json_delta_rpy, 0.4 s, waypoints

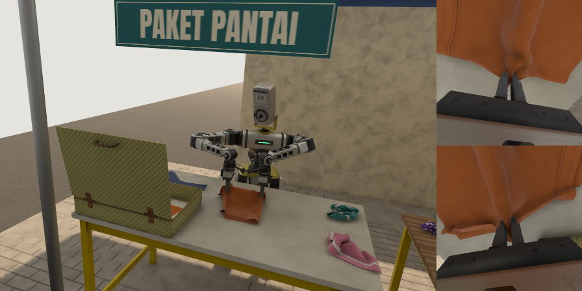R 465 -205 82, 0 -1 -100, 99 -14 0, 10. L 492 -12 82, -1 1 -100, -99 14 1, 8. Base. Camera 2071 -151 808, -96 -7 -28, -9 99 6

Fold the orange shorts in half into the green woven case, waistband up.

{"right": {"position": {"x": 0.2, "y": -0.2, "z": 3.0}, "grip": 0.05}, "left": {"position": {"x": -0.2, "y": 0.1, "z": 2.7}, "rotation": {"roll": 0.0, "pitch": -0.2, "yaw": 0.1}, "grip": 0.06}}
